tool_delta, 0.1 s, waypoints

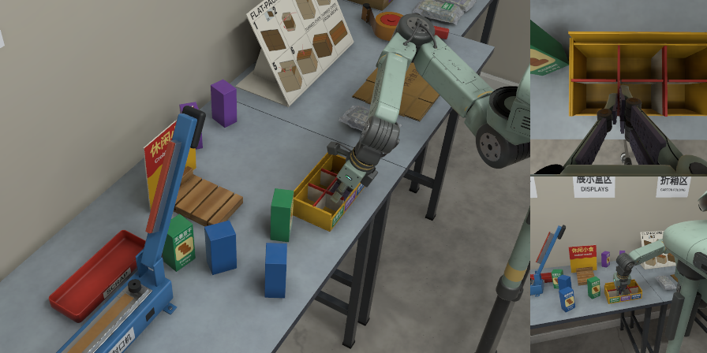R 193 1240 1282, -29 94 18, 53 0 85, 2. Base. Camera 2098, 1 68 74, 100 -1 0

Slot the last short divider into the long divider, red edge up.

R501501500500500499514 B500500500
